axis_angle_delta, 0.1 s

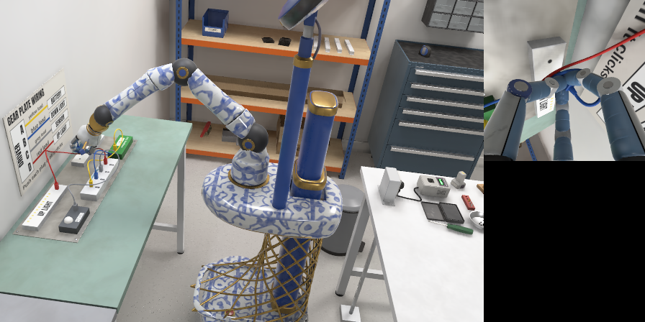R 734 -39 926, 55 -26 -79, 71 -34 61, 2, tips 0 -5 143, 11 2 145, -10 2 145. Base. Camera 44 1389 1895, 3 -84 -55, -99 -9 9

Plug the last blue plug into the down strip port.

position: 0.1 0.1 -0.4; rotation: 0.12 0.19 -0.98 7.2; gripper: 1.3; thumb: 0.0 1.3 -0.8; index: -2.6 -1.1 -1.8; middle: 2.6 -1.2 -1.9
base: 0.0 0.0 0.0
